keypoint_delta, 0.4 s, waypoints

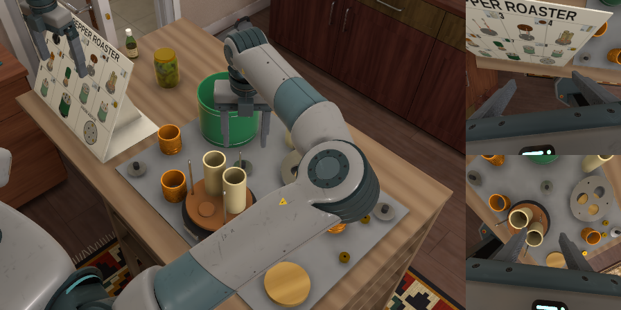R 22 785 739, 0 100 3, 100 0 -2, 73. L -452 758 997, 0 100 0, 84 0 -54, 128. Base. Camera 1056, -1 75 66, 100 1 0

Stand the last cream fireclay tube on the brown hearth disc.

R574531609517498557507498502 L501500501 B500500500
